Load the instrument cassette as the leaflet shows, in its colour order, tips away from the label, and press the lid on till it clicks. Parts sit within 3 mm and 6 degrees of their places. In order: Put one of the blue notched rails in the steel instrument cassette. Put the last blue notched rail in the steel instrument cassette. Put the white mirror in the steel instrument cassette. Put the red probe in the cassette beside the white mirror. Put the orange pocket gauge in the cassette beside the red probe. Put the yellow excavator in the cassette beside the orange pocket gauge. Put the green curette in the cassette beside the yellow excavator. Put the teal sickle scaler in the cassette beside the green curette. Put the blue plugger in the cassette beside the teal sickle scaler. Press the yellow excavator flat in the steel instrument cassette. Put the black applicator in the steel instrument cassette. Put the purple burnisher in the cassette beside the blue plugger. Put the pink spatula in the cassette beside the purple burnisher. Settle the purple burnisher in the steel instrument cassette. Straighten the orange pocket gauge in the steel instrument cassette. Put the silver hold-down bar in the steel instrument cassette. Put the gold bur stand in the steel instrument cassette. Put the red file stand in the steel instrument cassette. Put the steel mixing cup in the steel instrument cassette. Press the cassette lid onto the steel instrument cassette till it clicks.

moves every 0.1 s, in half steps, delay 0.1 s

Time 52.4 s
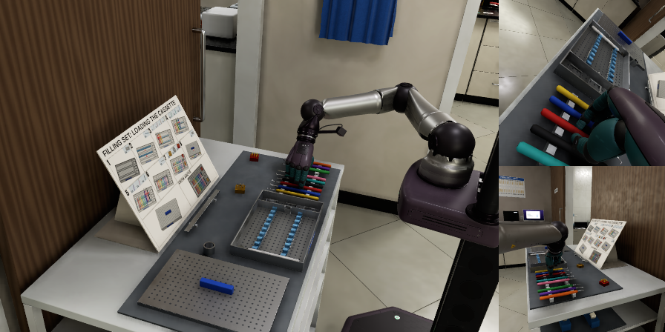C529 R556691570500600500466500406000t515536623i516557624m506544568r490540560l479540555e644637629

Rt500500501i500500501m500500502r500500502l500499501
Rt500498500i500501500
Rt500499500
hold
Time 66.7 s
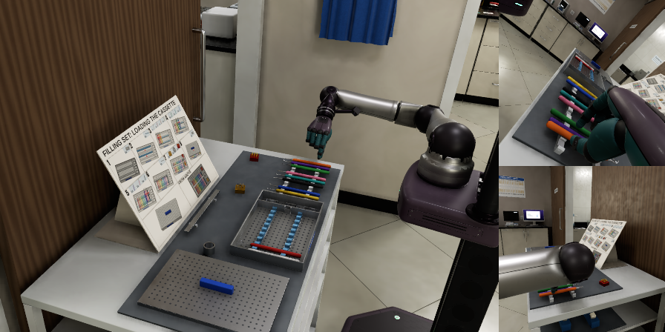C529 R575684609488592464470462413004t515533624i516560625m506544574r490540566l479539560e669654626

hold
hold
R487506498498500500500
R478514500496500501500
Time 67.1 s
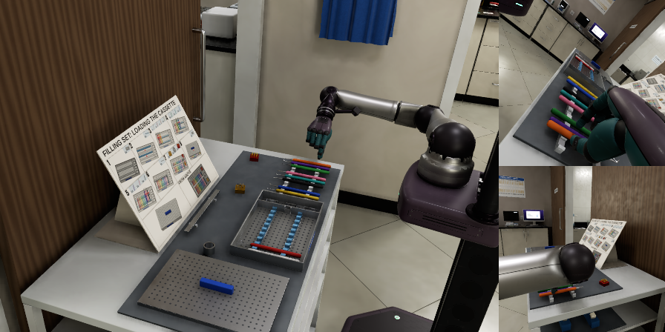C529 R575685610488592463470461413004t515533624i516560625m506544574r490540566l479539560e669654626

R470520501494498501500
R471524499494498501500
R481524495
R490522492
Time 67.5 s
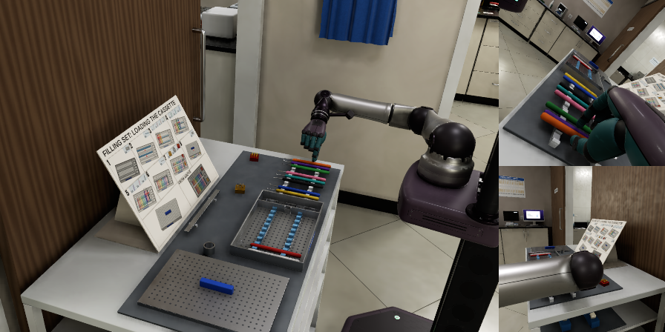C529 R570689610488591460471458414004t515533624i516560625m506544574r490540566l479539560e663656626

R497514492
hold
R499502496
hold
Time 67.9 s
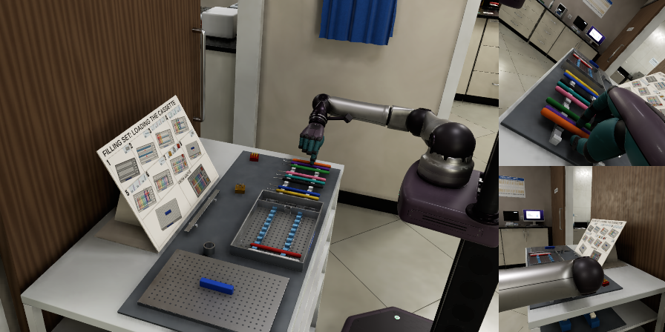C529 R569690609488591460471458414004t515533624i516560625m506544574r490540566l479539560e663657626

hold
Rt500505500
hold
Rt500505500
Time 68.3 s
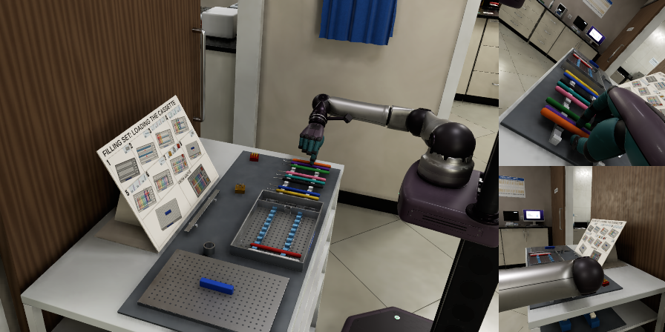C529 R569690609488591460471458414001t515536624i516560625m506544574r490540566l479539560e663657626

Rt500505500
Rt500503499i500497499
Rt501506498i501492498m500500497r500500498l500500498
R501488496t501507497i501490497r500500497l501500497
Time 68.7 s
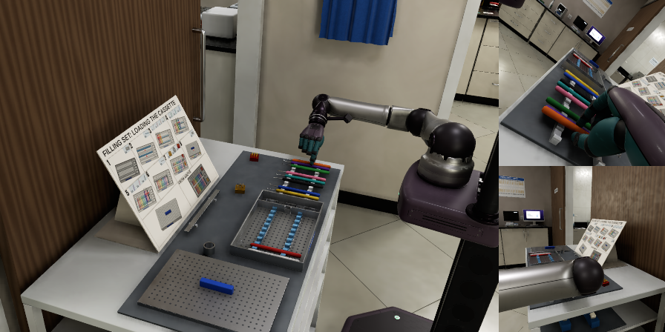C529 R569690609488591460471458414000t515538624i516561625m506544574r490540566l479539559e663657626

R501468496t501509497i502489497m500500497e500494502
R494454479t501510497m500500497r500500497l501501497
R484452444504500499500t501511496i502490497m500500497r500500497
R472464407508500499500m500500497r500500497l500500498
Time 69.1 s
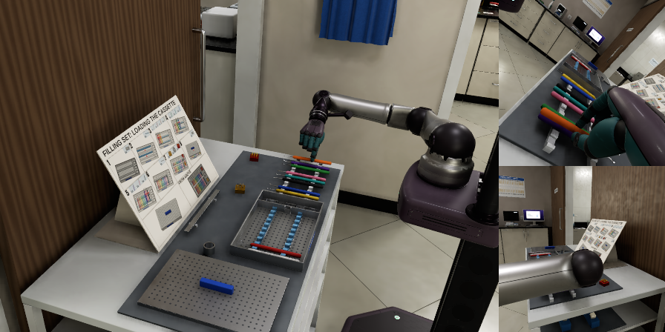C529 R568685606488591460471459414000t515538624i516559625m506544570r490540562l479540555e663656627

R463478383510500498500m500500497r500500497l500500498e485486505
R459490371510500498500e472492505
R459496367510502496500m500500497r500501497l500501498e465488506
R458496365510502496500e455480508
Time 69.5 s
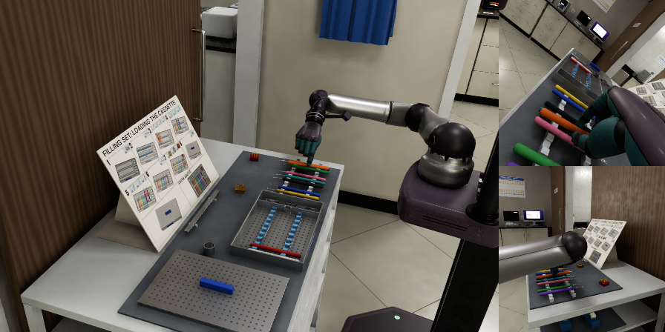C529 R561682586490594466470465411000t515539624i516559625m507544567r491540559l479540553e659653628

R458498365510502498500m500500497l500501498e444474508
R458498365510500498500m500500497r499501499e432476506
R458498365510500498500e421470504
R458498365512500498500e409464500
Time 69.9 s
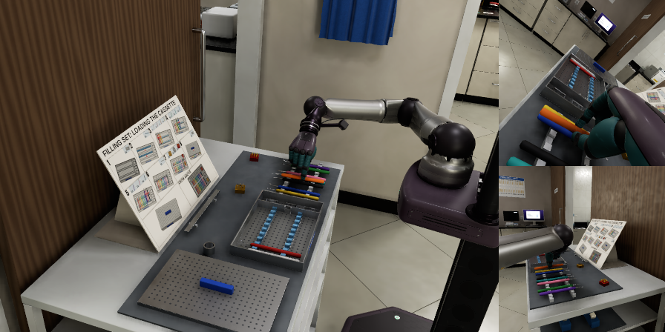C529 R554682563492596472469471409000t515539624i516559625m507544563r490541557l478541551e648648629

R458498365512500498500i501489496m500501500r500501499e400456495
R458498365510502498500e388450485
R458498365510502498500e382444478
R458498365510502498500e376444467
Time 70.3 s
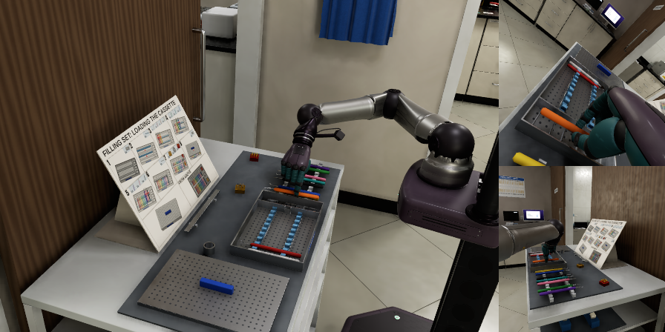C529 R547682540494597479469478408000t515538624i516559625m507545563r490542556l478541551e629640627

R458498365510500498500
R458498365510500498500
R456500366510500498500e372438429
R457498367512502498500e376440416
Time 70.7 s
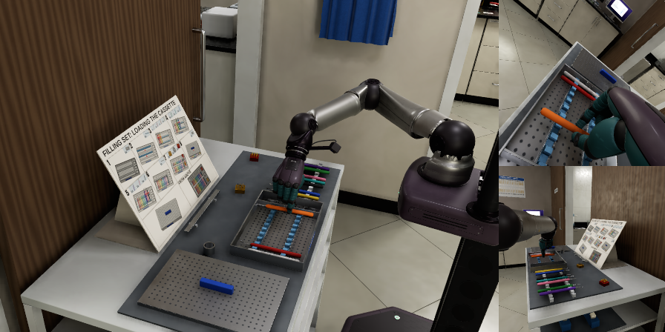C529 R540682518496599485468484406000t515538624i516559625m507545563r490542556l478541551e607629618

R457498369512502498500e382450407
R464502387e404458413
R473514413506500499500e429476431
R485518448e458490457
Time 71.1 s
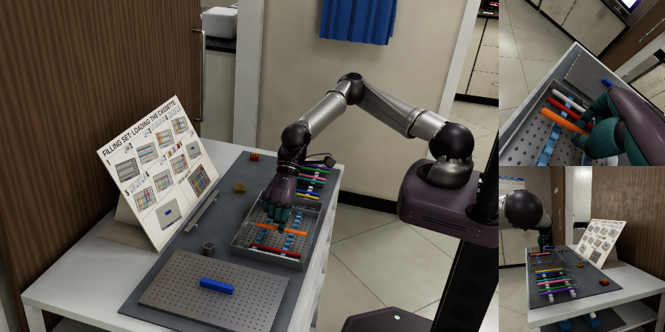C529 R534683498497599490468490406000t515538624i516559625m507545563r490542556l478541551e590621603

R494514475502500502500e478500477
hold
hold
hold
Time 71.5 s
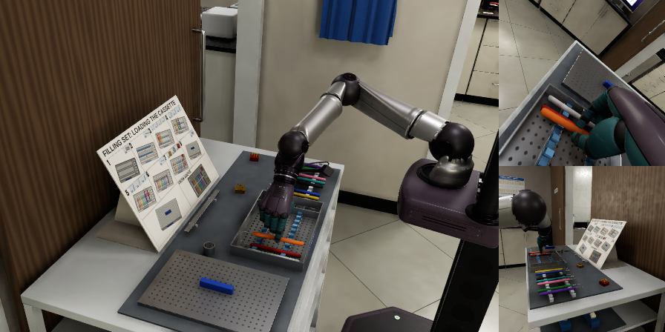C529 R533685495497600491468491406000t515538624i516559625m507545563r490542556l478541551e587621600

hold
hold
R503498504
R505498505
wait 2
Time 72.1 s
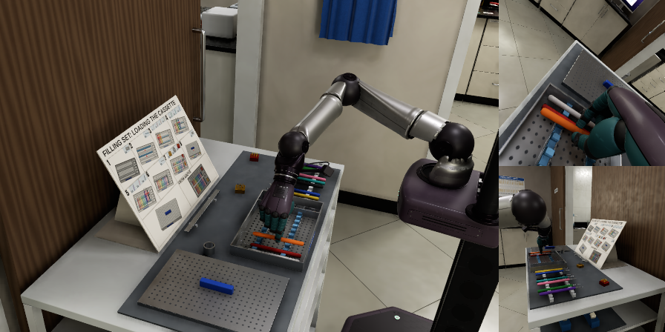C529 R533685495497600491468491406000t515538624i516559625m507545563r490542556l478541551e587621600

hold
R502512502500504500500
R503522504500506498500
R503528504
R503524504
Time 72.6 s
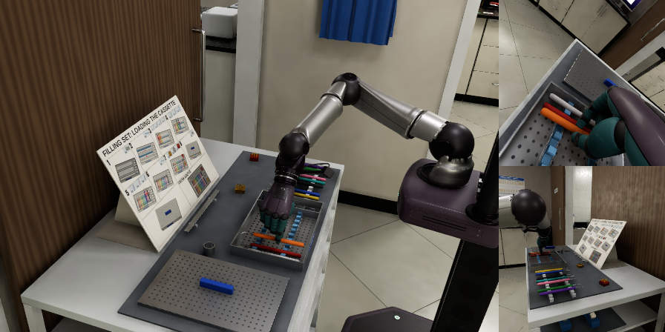C529 R533688496497600492466491406000t515538624i516559625m507545563r490542556l478541551e587621600

R502514502
hold
hold
hold
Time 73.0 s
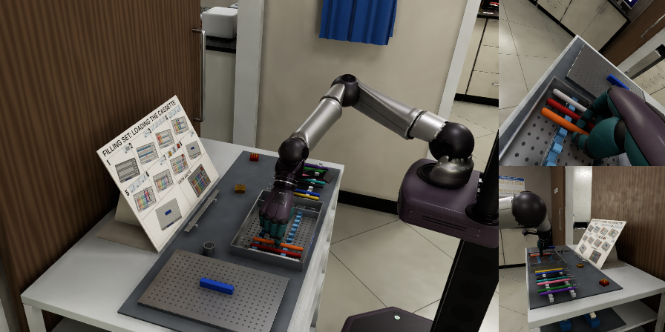C529 R533690496497600491465491407000t515538624i516559625m507545563r490542556l478541551e587622600

R502500502500500502500t501505498i501495498
Rt500501500i500499500
R504498501t500498500i500502500
R504494501
R505480503
R506464509t500498500m500499502r500499501l500499501
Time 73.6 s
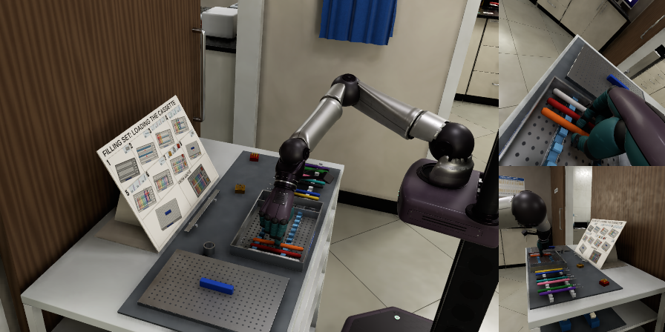C529 R533690496497600492465491407002t515536624i516560625m507545563r490542556l478541551e587621600

R514456534t500497500i500499500m500500502r500497503l501498503e528484523
R525458563502500500500m500499504r500499506l500498505e551492546
R538472591504500499500i500500501m500499507r500499505e570500561
R545484606504500499500e583508569
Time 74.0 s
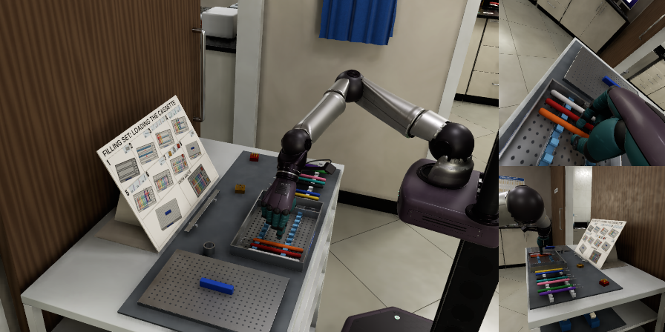C529 R535684502496600492465491407004t514534624i516560625m507544566r490540561l478539555e595619607

R546494614506500497500m499501504r500500502l501500502e589512568
R547498616m500500502r500500502e594514563
R547500618506498497500i500500499m500500502r500500502l501500502e597516558
R549500617506498497500m500500502r500500502l500500502e600516552
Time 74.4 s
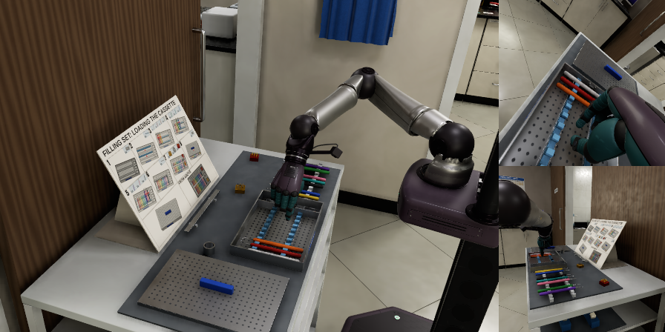C529 R543682522497600495465494406004t514533624i516561626m506544572r490540564l479539557e611621618

R549500615506498497500m500500502r500500502e599520546
R547498616506498497500e598518538
R546498612506498497500e597516532
R543502606506500497500e592512525
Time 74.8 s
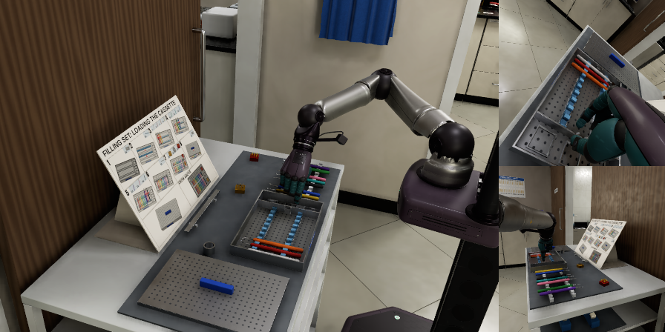C529 R550682542498600498466497406004t514533624i516561625m506544574r490540566l479539559e628624626

R535512583504500497500e570512516
R524520557e546512510
R513518530e521510504
Re509508503
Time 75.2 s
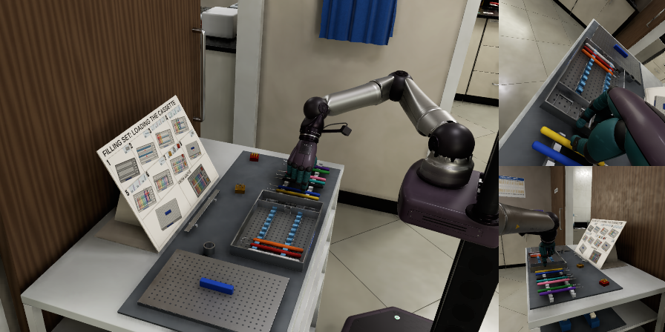C529 R556685556500600499466499406004t514533624i516561625m507544574r490540566l479539559e638627628

hold
hold
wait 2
R502500498
hold
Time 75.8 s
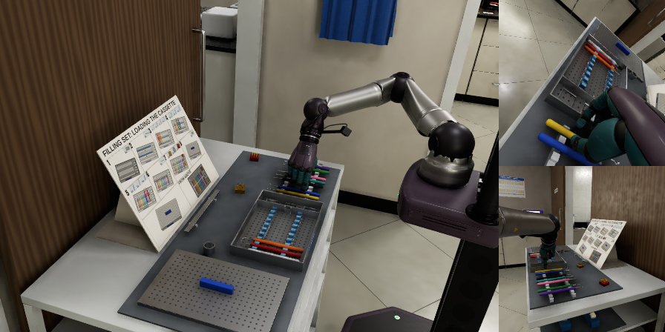C529 R556685557500600500466500406004t514533624i516561625m507544574r490540566l479539559e638627628

hold
R492506499502500500500
R482512503
R477520506
R479524508
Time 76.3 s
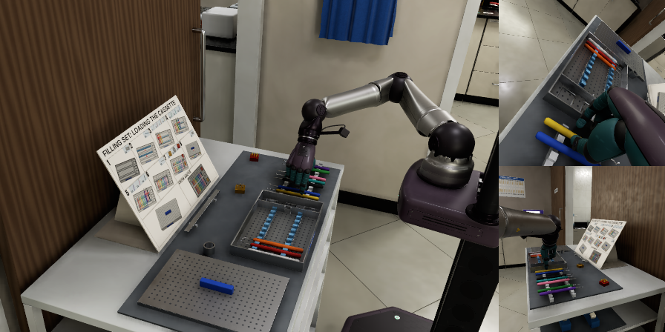C529 R554687557500600500466500406004t514533624i516561625m507544574r490540566l479539559e636628628

R487524504500498500500
R494522501
R498516500
hold
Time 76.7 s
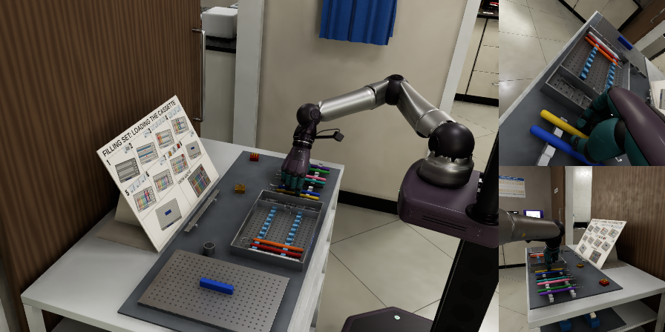C529 R552691558501600500467500406004t514533624i516561625m507544574r490540566l479539559e634630628

hold
hold
hold
Rt501504500i500497500
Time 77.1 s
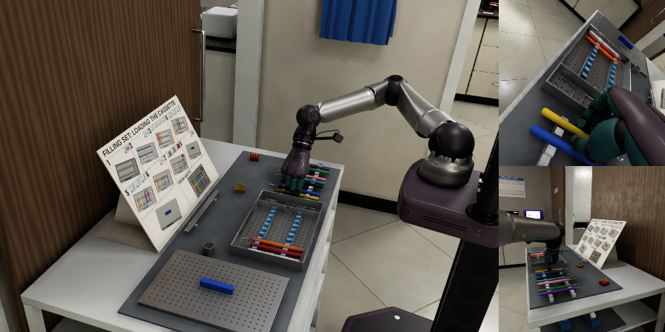C529 R552692558500600500467500406004t514533624i516561625m507544574r490540566l479539559e634630628

hold
Ri500497500
Rt500501500i500499500
Rt501505498i501495498m500500499r500501499
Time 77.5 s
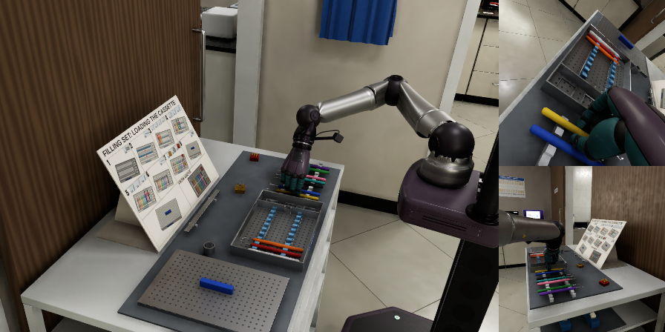C529 R552692558500600500467500406001t515535624i516559625m507544574r490540566l479539559e634630628

Rt501509497i501491497m500500497r500500497l501500497
R502496500t501510496i502490496
R502476500t501510497m500500497r500500497
R501456494m500500497r500500497l501500497e502484500
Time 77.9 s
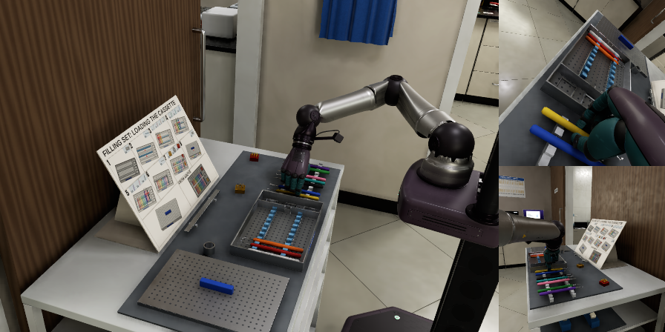C529 R552691558500600500467500406000t515536624i517557625m507544571r490540563l479539557e634629628

R492446465i501491497m500500497r500500497e479476494
R482450432498500500500m500500497r500500497e453472486
R470468398m500500497r500500497l500500498e423474477
R465484378496500503500e407476467
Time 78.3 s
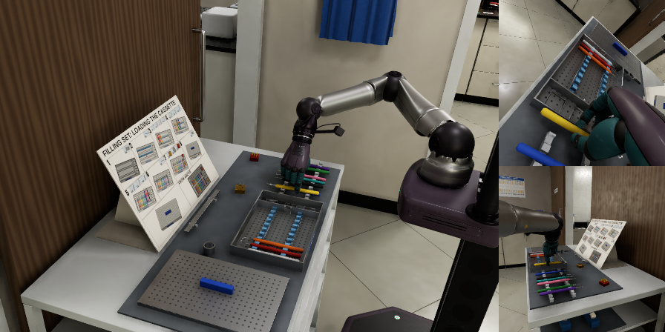C529 R549683549500600500467500406000t515537624i516558625m507544567r491540559l479539554e628625626

R463494368496500503500m500500497r500501498l500501498e395478457
R463498366496500503500e392482450
R462498366496498503500m500500497l500501499
R462498366494498503500m500501498r499501499l500501499
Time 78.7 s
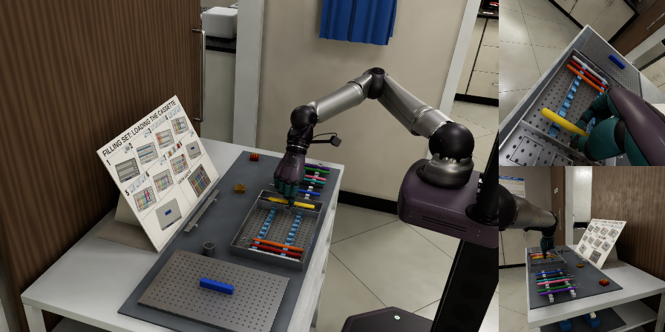C529 R542682526500600498467498406000t515537624i516558625m507544564r491541557l479540552e609621618

R463498368e401484432
R464500374496500503500e406488427
R472510399496500503500r500501499l500501500
R482522430
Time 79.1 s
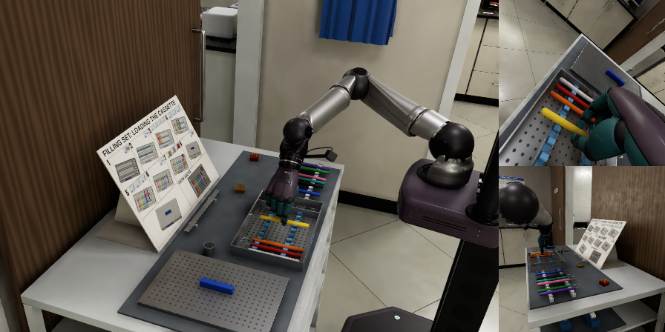C529 R536683505499600496468496405000t515537624i516558625m507545563r490541557l479541551e593619605

R492520465
hold
R502502498
hold
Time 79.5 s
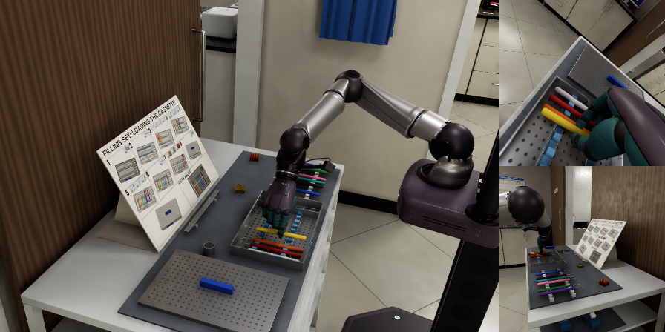C529 R535685500498600495468495405000t515537624i516558625m507545563r490542556l478542551e590620602

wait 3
R502498502
hold
hold
R503510504500502500500
R503520504
R503526504
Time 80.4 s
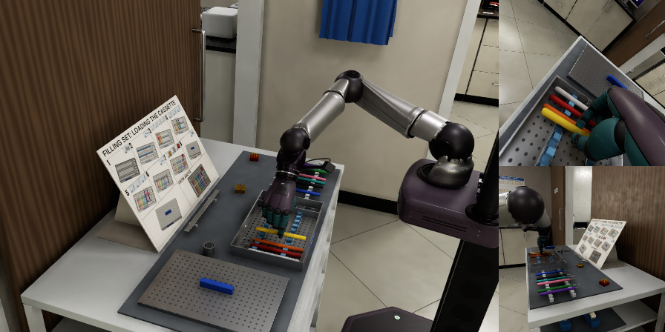C529 R535686501498600495468495406000t515537624i516558625m507545563r490542556l478542551e590620602

R502522502498502500500
R502514502
hold
hold
